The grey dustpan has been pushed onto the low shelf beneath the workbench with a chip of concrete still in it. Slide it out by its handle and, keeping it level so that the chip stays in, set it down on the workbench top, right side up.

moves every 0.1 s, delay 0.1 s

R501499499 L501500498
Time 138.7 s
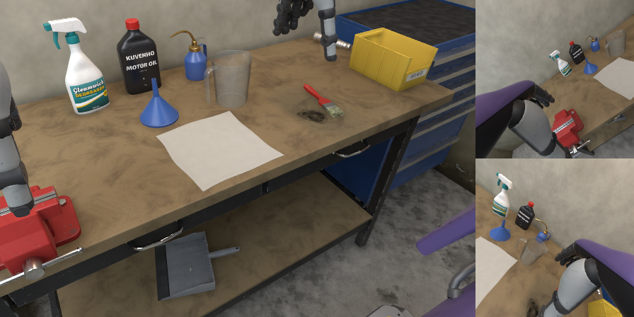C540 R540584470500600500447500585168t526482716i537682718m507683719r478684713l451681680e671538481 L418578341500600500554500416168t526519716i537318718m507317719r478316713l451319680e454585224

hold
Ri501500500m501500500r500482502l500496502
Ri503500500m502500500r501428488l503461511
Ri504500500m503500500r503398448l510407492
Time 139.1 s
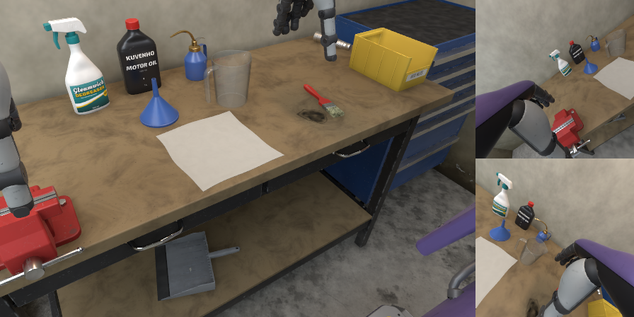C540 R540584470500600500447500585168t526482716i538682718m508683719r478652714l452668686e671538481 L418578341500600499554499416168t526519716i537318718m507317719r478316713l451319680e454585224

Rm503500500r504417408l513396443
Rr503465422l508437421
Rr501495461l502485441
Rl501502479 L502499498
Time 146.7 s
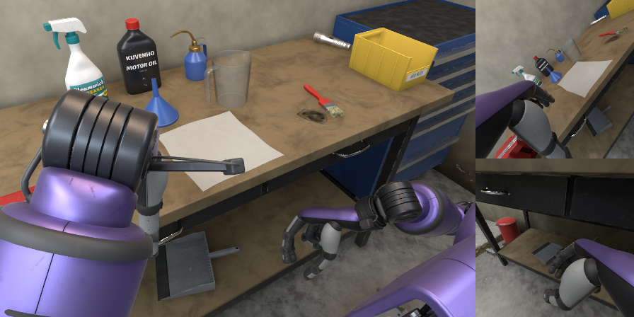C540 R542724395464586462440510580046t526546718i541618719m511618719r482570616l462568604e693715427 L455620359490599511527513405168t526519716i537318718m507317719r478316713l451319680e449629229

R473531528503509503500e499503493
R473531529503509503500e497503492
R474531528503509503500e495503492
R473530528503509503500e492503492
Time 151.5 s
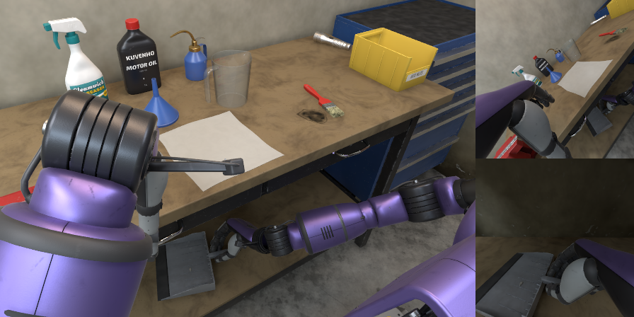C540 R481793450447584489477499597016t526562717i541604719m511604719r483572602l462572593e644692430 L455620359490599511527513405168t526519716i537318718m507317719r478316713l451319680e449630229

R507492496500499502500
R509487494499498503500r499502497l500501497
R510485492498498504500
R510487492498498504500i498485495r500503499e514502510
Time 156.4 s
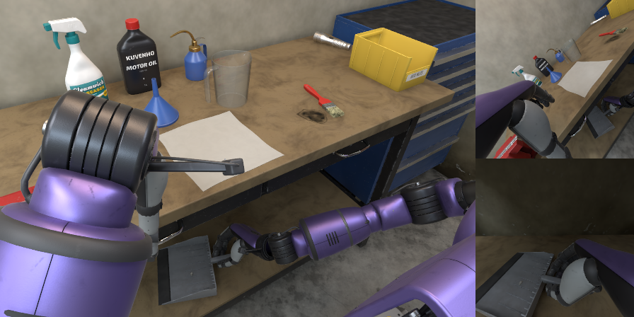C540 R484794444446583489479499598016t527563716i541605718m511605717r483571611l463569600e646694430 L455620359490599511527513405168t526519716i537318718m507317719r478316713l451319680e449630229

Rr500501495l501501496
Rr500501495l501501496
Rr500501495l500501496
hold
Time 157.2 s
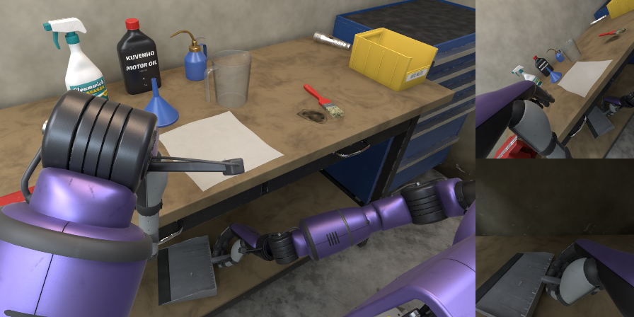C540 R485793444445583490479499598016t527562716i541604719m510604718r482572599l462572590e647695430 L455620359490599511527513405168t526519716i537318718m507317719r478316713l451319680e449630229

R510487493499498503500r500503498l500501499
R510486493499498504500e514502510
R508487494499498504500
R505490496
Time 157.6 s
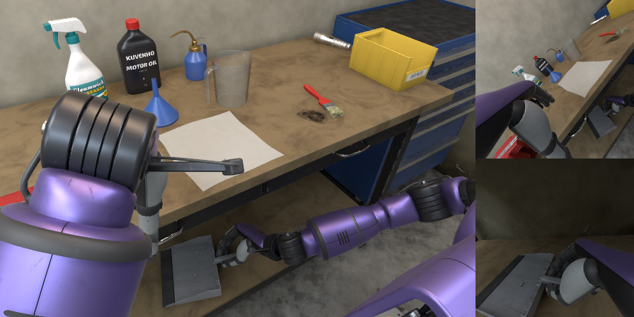C540 R489788441442581489478498597015t527562716i541604719m510604718r483575598l461573589e655697435 L455620359490599511527513405168t526519716i537318718m507317719r478316713l451319680e449630229

R502495498
R500497499499499502500
hold
hold
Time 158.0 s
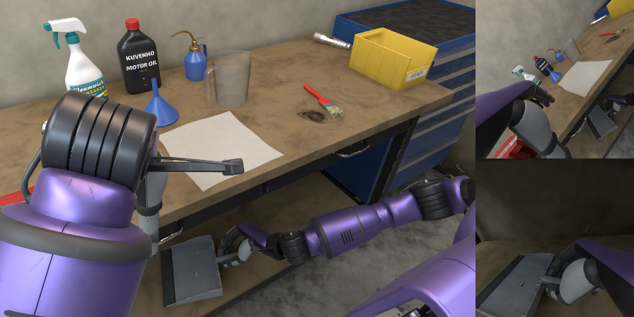C540 R489787441441580487477498597015t527562716i541604719m510604718r483575598l461573589e656697436 L455620359490599511527513405168t526519716i537318718m507317719r478316713l451319680e449630229

R507492497499498501500
R514486494499496501500
R520481491499495501500
R523479488498493501500e524495524
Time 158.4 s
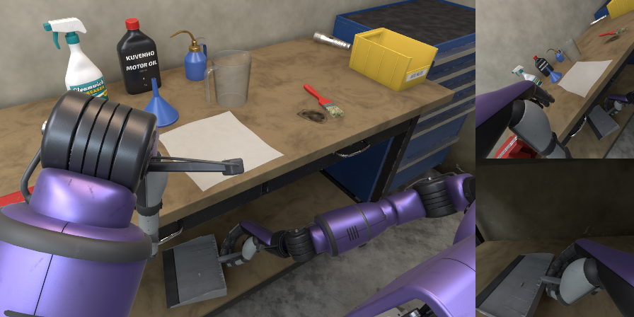C540 R493783439442580485473499596015t527562716i541604719m510604718r483575598l461573589e660697439 L455620359490599511527513405168t526519716i537318718m507317719r478316713l451319680e449630229

R528475486498491501500e529491529
R532472485498489500500e533489531
R534471482498488500500e533487531
R534470482498489500500e532485530
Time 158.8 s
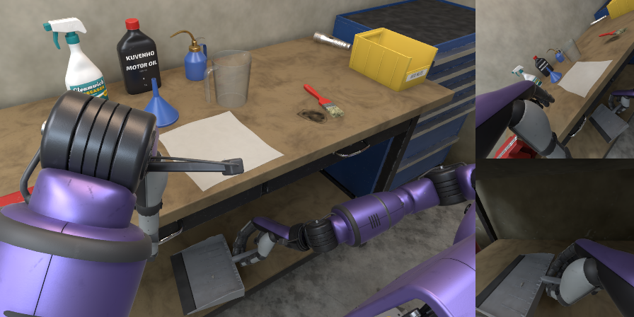C540 R507771432444580478462499593015t527562716i541604719m510604718r483575598l461573589e674695450 L455620359490599511527513405168t526519716i537318718m507317719r478316713l451319680e449630229

R535470483498489500500e532482529
R535470482498488500500e531480529
R535470482497488500500e530478528
R534469482497488500500e528476527
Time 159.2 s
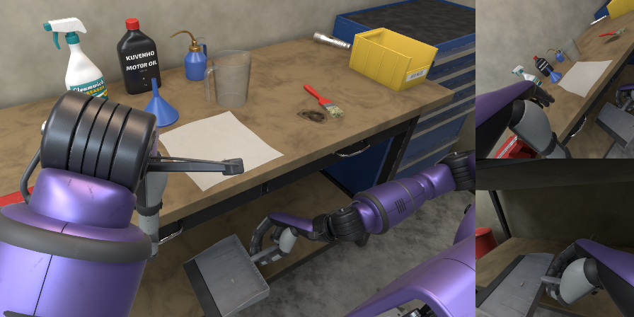C540 R524756424448580470449499586015t527562716i541604719m510604718r483575598l461573589e692687464 L455620359490599511527513405168t526519716i537318718m507317719r478316713l451319680e449630229

R534469482498488500500e527474525
R535469482498488500500e526473524
R535469482498488499500
R535468483498489499500
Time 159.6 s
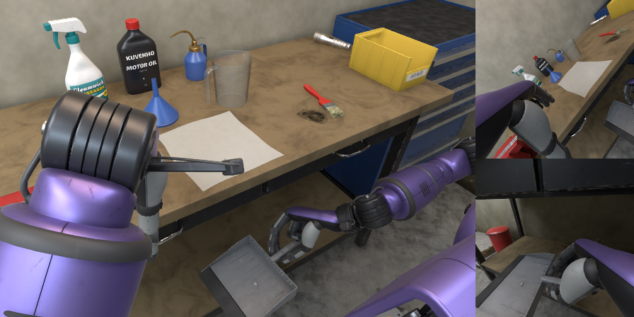C540 R540742416453580463436499577015t527562716i541604719m510604718r483575598l461573589e704677474 L455620359490599511527513405168t526519716i537318718m507317719r478316713l451319680e449630229

R535468483498489500500e525469521
R535468482498489500500
R534468483498489499500
R534467483498488499500t502528490m500489495e521463519
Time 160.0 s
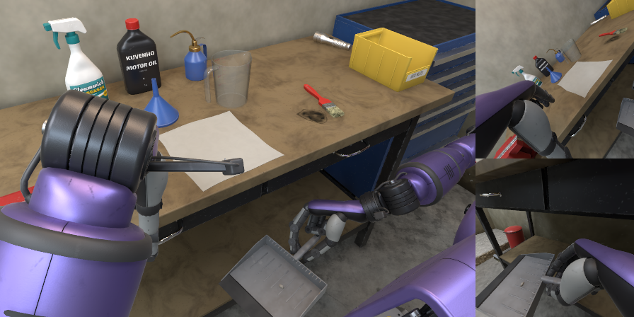C540 R556728409458580457427499568015t527562716i541604719m510604718r483575598l461573589e715667481 L455620359490599511527513405168t526519716i537318718m507317719r478316713l451319680e449630229

R534466484498489499500e521460520
R534467484498489499500e521461517
R532469484498489499500e520463514
R529470486498490499500e518463512
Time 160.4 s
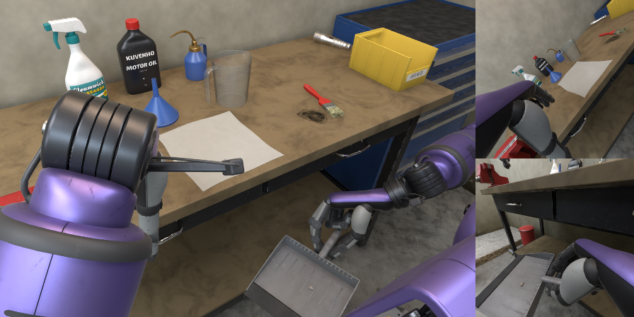C540 R570714402465580452418499557015t527562716i541604719m511604717r483575598l461573589e725653487 L455620359490599511527513405168t526519716i537318718m507317719r478316713l451319680e449630229

R525474488498492499500e516466511
R520479490498493499500e513471508
R515485492498494499500
R511489494
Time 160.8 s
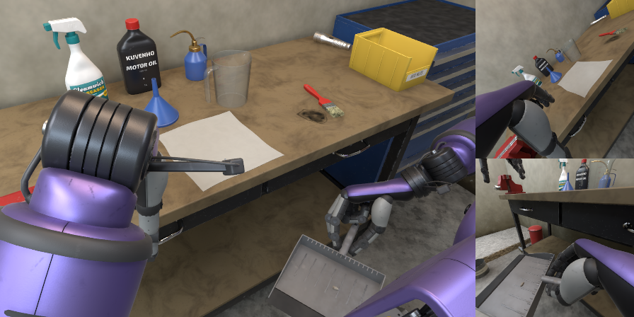C540 R580704398469580449414499550015t526562716i541604719m511604717r483575598l461573589e731644490 L455620359490599511527513405168t526519716i537318718m507317719r478316713l451319680e449630229

R507494496498497499500
hold
hold
hold
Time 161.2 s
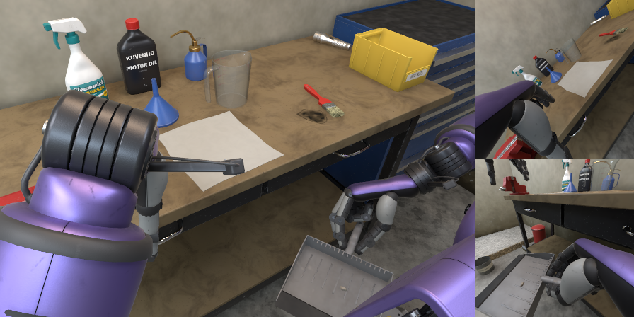C540 R581703397472580447412501548015t526562716i541604719m511604717r483575598l461573589e732641490 L455620359490599511527513405168t526519716i537318718m507317719r478316713l451319680e449630229

hold
hold
R501500498499500501500
hold
hold
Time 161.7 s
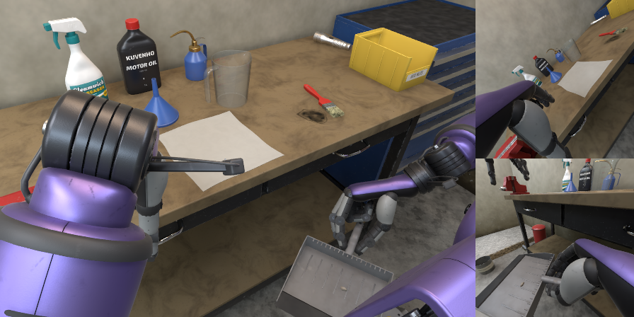C540 R581703397472580447412501548015t526562716i541604719m511604717r483575598l461573589e732641490 L455620359490599511527513405168t526519716i537318718m507317719r478316713l451319680e449630229

hold
R500498499 L501497498
R500494499e504506495 L502493498e500486496
R500488499e508509490 L502488498501500500500e500480496
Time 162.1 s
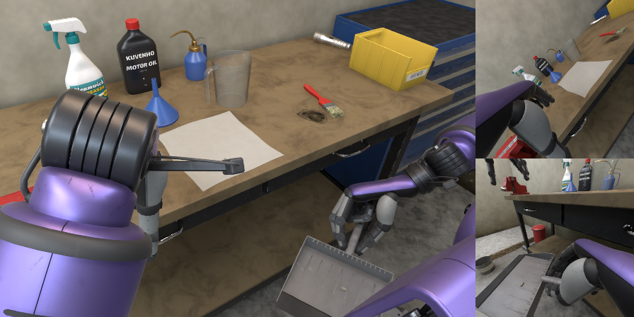C540 R581702397472580447412501548015t526562716i541604719m511604717r483575598l461573589e733643489 L455619359490599511527513405168t526519716i537318718m507317719r478316713l451319680e449629229

R501483499e509504488 L502483498e501474494
R501479500e509500487 L501479498e501467493
R500476499e509498488 L501476498e500462492
R500477499e507495489 L501476498e501464492
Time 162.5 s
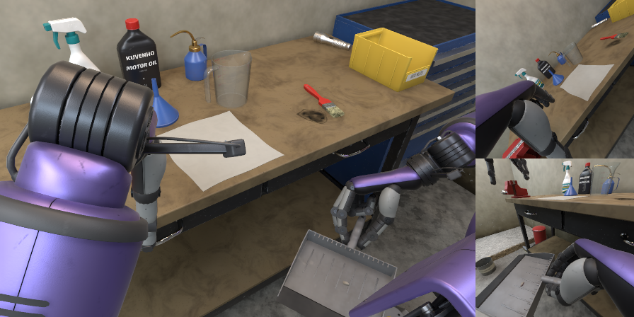C540 R581693397472580447412501548015t526562716i541604719m511604717r483575598l461573589e736643485 L455610359490599511527513405168t526519716i537318718m507317719r478316713l451319680e450618227

R500479499e506492490 L501479498e501469494
R500481499e506490491 L501481498e501472495
R501482499e506489492 L501482498e502474495
R501480498e506489492 L501481498e501471494
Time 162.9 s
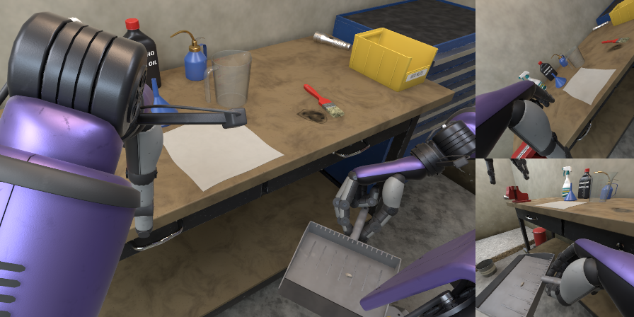C540 R581685398472580447412501548015t526562716i541604719m511604717r483575598l461573589e737639481 L455601359490599511527513405168t526519716i537318718m507317719r478316713l451319680e450608225

R501480498e505488492 L501481498e501469494
R501481499e504487493 L501481498e501468494
R501482499m499490496e504487494 L502481498e501469494
R500483498e504488494 L501483498e501472494
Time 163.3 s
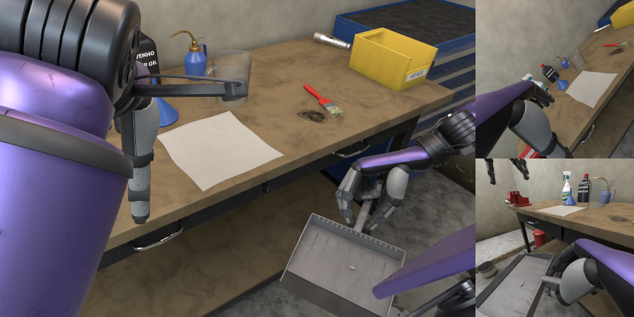C540 R581677397472580447412501548015t526562716i541604719m511604718r483575598l461573589e739634478 L455593359490599511527513405168t526519716i537318718m507317719r478316713l451319680e451598224

R500482498e503487494 L501483498e502471494
R501482498e503487494 L501483498e501470494
R501481499e503488494 L501481498e501468494
R501483499e503488494 L501483498e501470494
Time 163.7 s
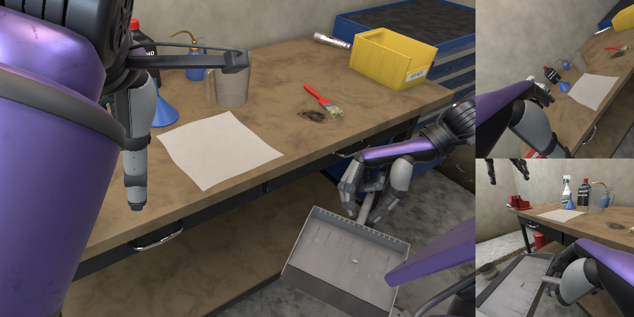C540 R581669397472580447412501548015t526562716i541604719m510604718r483575598l461573589e740629476 L455585359490599511527513405168t526519716i537318718m507317719r478316713l451319680e451590223

R500483499e503487494 L501484497e501470494
R500481499e502487494 L501482497e501467494
R501481499e502487494 L502481498e501466494
R501483498e502487494 L502483498e501467494
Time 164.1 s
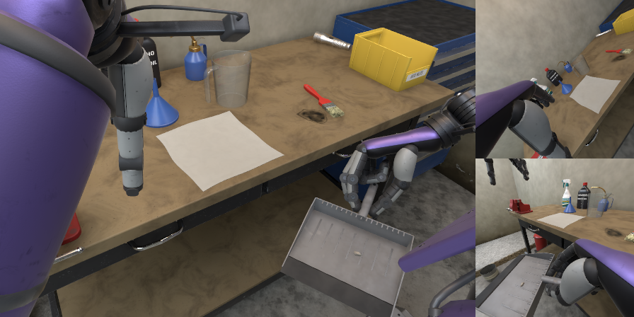C540 R581661397472580447412501548015t526562716i541604719m510604718r483575598l461573589e741624473 L455578359490599511527513405168t526519716i537318718m507317719r478316713l451319680e452581222

R501483498e503487494 L501484497e501468494
R500482498e502488494 L501484497e501468494
R501482498e502489493 L501483497e501467495
R501481499e502489493 L502482497e501465494
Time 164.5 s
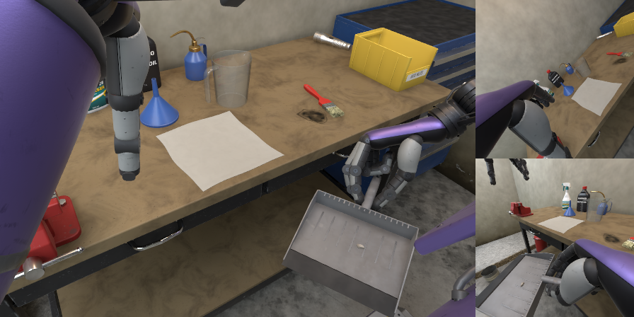C540 R581654397472580447412501548015t526562716i541604719m510604718r483575598l461573589e742619470 L455570359490599511527513405168t526519716i537318718m507317719r478316713l451319680e453573221

R501481499e502490493 L502482497e501464494
R501484498e502492492 L501484497e501466495
R501487498e502494490 L501487498e501472496
R501491498e503497489 L501492497e500478498
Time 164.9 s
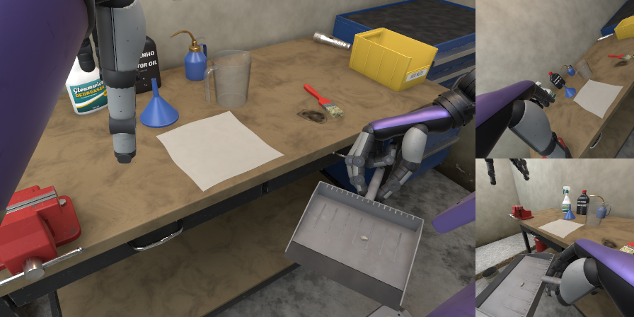C540 R581647397472580447412501548015t526562716i541604719m510604718r483575598l461573589e743616466 L455563359490599511527513405168t526519716i537318718m507317719r478316713l451319680e453565220

Re503502491 L502497497500501500500e501482498
hold
R500499499499501501500
hold
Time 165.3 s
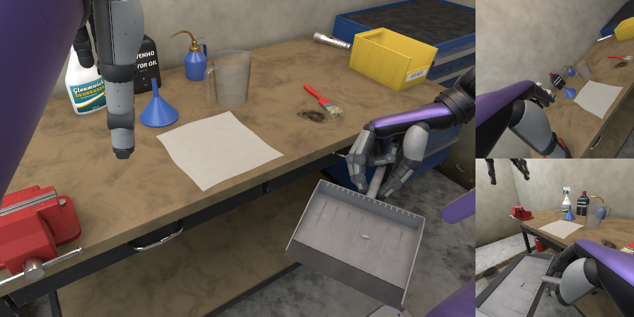C540 R581647397471580447412501548015t526562716i541604719m510604718r483575598l461573589e744617464 L455563359490599511527513404168t526519716i537318718m507317719r478316713l451319680e453565220

hold
R503493506
R505487514
R507481521498501501500 L502500498500500500500
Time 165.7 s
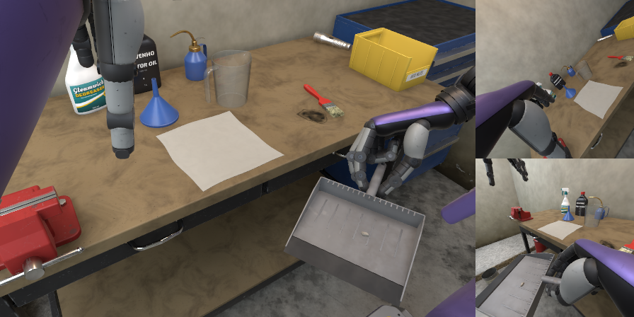C540 R582644400471580447413500549015t526562716i541604719m510604718r483575598l461573589e746615465 L455563359490599511527513405168t526519716i537318718m507317719r478316713l451319680e453565220

R509479525
R511475532499501500500
R512472537499502500500
R512470539499502501500
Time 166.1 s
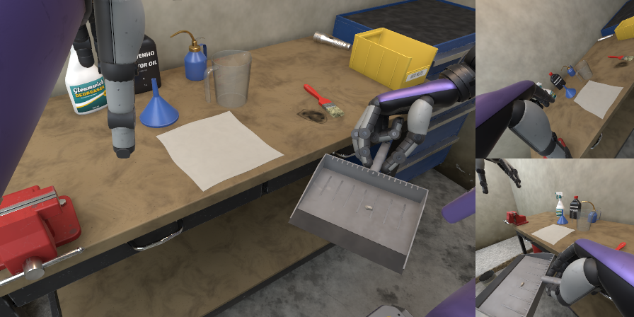C540 R586634414469579447414501551015t526562716i541604719m510604718r483575598l461573589e754603469 L455563359490599511527513405168t526519716i537318718m507317719r478316713l451319680e453565220

R513471540499502500500
R513473541499503500500
R511473543
R510475543500503500500
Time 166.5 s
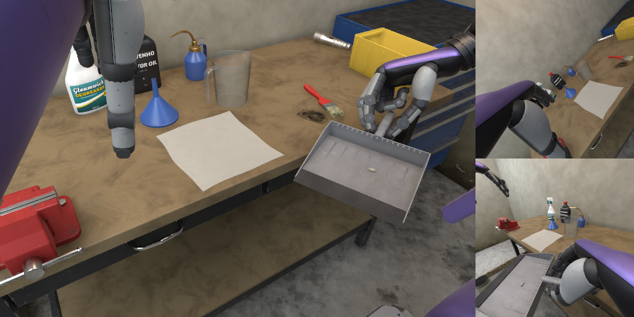C540 R591622433468579447415501553015t526562716i541604719m510604718r483575598l461573589e763591471 L455563359490599511527513405168t526519716i537318718m507317719r478316713l451319680e453565220

R509475544500504500500
R508477544500503501500
R507478545499503501500
R506480546499504500500
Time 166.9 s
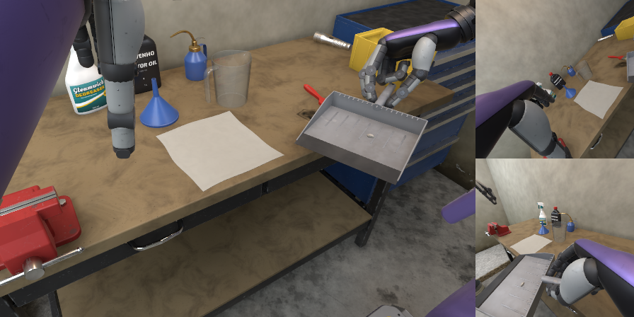C540 R594612453465579449418501557015t526562716i541604719m510604718r483575598l461573589e769583472 L455563359490599511527513405168t526519716i537318718m507317719r478316713l451319680e453565220

R505481546500505500500
R502483546501505501500e492493506
R501484547501505501500
R499486548500505501500
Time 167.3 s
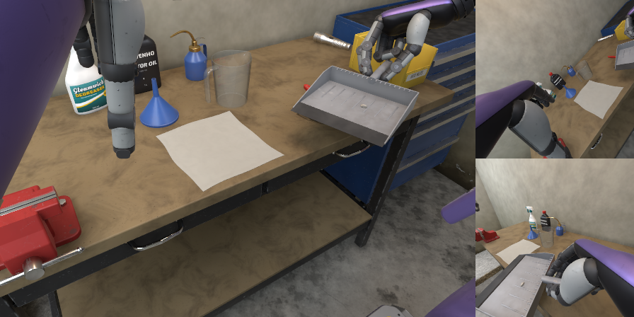C540 R595605474463579451421501562015t526562716i541604719m510604718r483575598l461573589e768579473 L455563359490599511527513405168t526519716i537318718m507317719r478316713l451319680e453565220

R497488548500506501500
R495490547500506501500
R493492547501506501500
R491494548501507501500
